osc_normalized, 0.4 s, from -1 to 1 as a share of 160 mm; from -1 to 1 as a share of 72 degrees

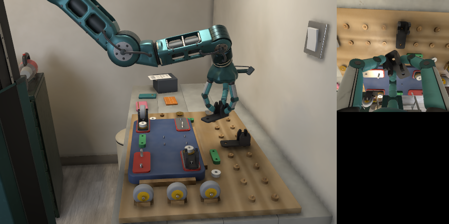R 593 119 953, 1 -1 -100, -34 -94 0, 38, tips 0 -27 152, 23 13 151, -24 14 152. Base. Camera 497 -789 1323, -8 91 -40, 100 8 -1

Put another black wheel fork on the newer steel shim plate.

[-0.617, 0.386, -0.121, 0.006, 0.003, 0.465, 0.69, 0.000, 0.000, 0.000, 0.000, 0.000, 0.000, -0.007, 0.000, 0.000, 0.000, 0.000, 0.000]
